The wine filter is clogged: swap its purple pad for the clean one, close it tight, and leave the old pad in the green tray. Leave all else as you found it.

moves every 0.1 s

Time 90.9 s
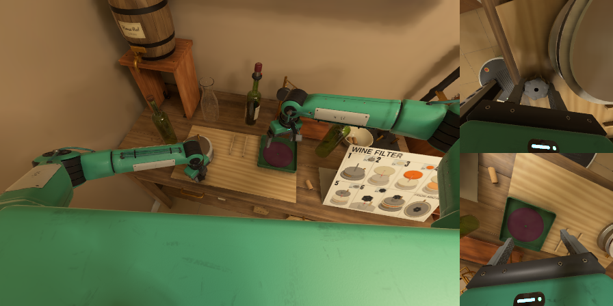C558 R552654358500600500405500469100e627572309 L465694337500600500560500580047e384609303 E503558

L500483499500499500490e498492505
L500467499500498500500e494486507
L500453500500493500500e492483507
L500447500500487500500e491484505
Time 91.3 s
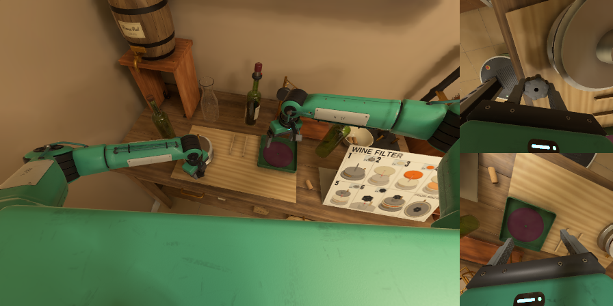C558 R552654358500600500405500469100e627572308 L465682337500600500556500583047e381605304 E503558

L499445506500482500500e494484506
L497449514500480500500e496484508
L493463530499480500500
L490481544499480500500
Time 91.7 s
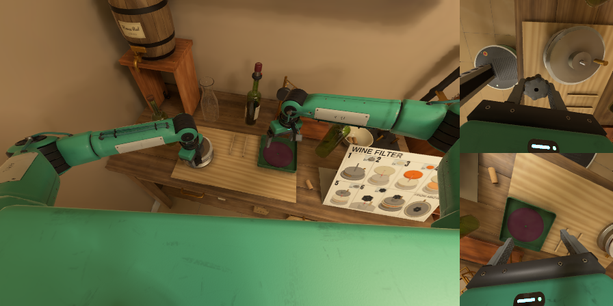C558 R552654358500600500405500469100e627572309 L464662343500600500532500595047e379598307 E503558

L488493552500481500500
L489499552501483500500
L490502542501487500500e513497512
L493503529501490500500
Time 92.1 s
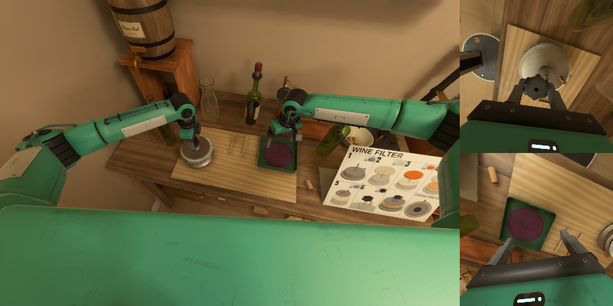C558 R552654358500600500405500469100e627572308 L460661364500600499508501600047e384597311 E503558

L496502515501494501500
L499500504
hold
hold
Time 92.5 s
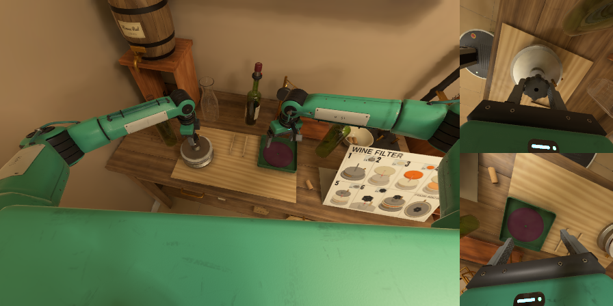C558 R552654358500600500405500469100e627572308 L458662368500600500503500600047e385597312 E503558

hold
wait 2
L500500499
L501500500
L501503500
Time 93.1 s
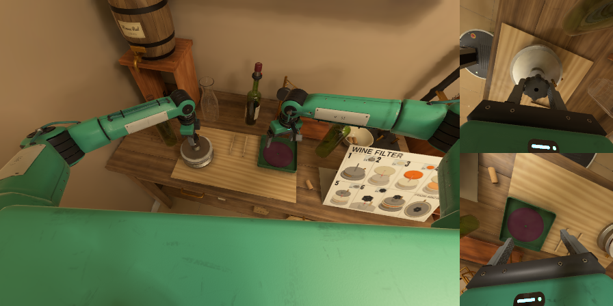C558 R552654358500600500405500469100e627572308 L459662368500600500503500600047e385597312 E503558

L500505500
L499506499
L500505499
L500503498
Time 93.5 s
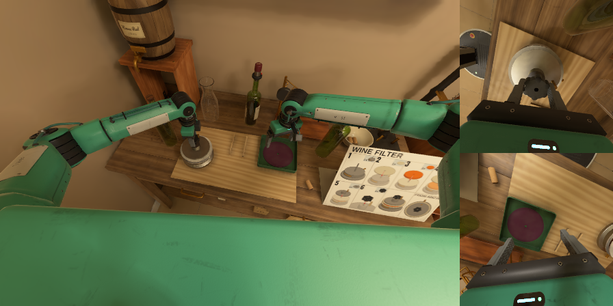C558 R552654358500600500405500469100e627572308 L459665369500600500503500600047e386598312 E503558

hold
hold
hold
L500503499
L500506499
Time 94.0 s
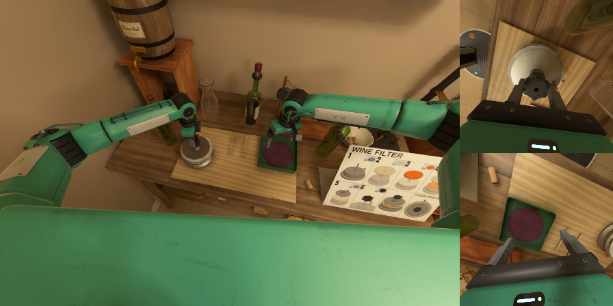C558 R552654358500600500405500469100e627572308 L459666368500600500503500600047e386598312 E503558

L500506499
L500504499500504500500
L500502499500522500500
L499500499500542500500
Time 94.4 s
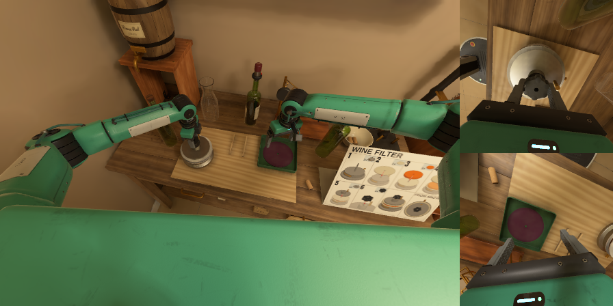C558 R552654358500600500405500469100e627572309 L459668369500600500523500597047e386599312 E503558

L499500499500552500500e500488507
L499500499500554500500
L499500499500555500500
L499500499500555500500
